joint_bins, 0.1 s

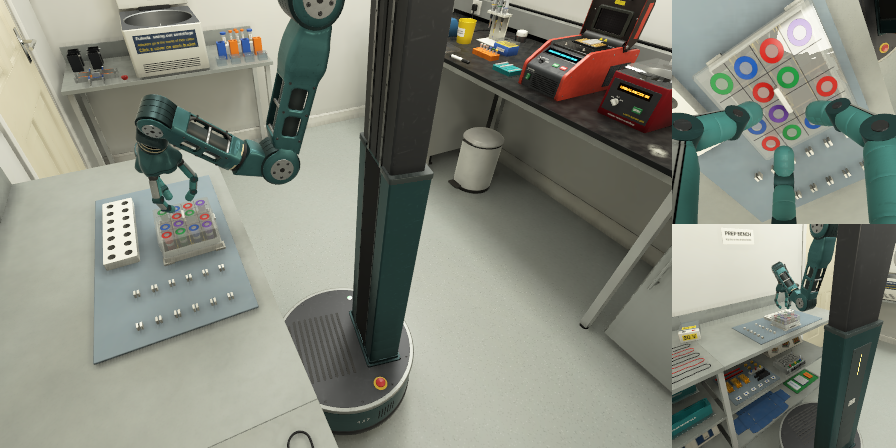R joints -7 10 121 -35 -107 -141, 422 -20 142, -7 -1 -100, -63 78 3, 41, tips 0 -29 152, 25 14 153, -25 14 153. Torso joints 775. Base. Camera 238 793 705, -19 -73 -65, -97 25 0

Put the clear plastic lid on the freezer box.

128 128 128 128 128 128 71 128 128 128 128 128 128 128 128 128 128 128 128 128
